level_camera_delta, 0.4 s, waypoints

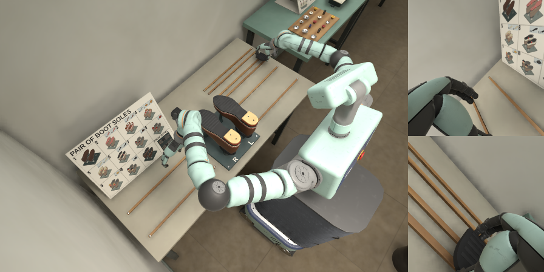R 337 1115 1132, 0 100 0, -74 0 67, 57, tips 12 4 105, 18 73 105, 3 74 105. L -131 943 413, -2 100 2, 67 0 74, 67, tips 13 0 105, 17 -79 105, 4 -79 106. Base. Camera 1158, 0 88 47, 100 1 0

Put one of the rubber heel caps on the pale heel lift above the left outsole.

R468440377500522500486t501512500i500492500m500497499 L500500499500500500499t501500500i500500500m500500500 B500500500
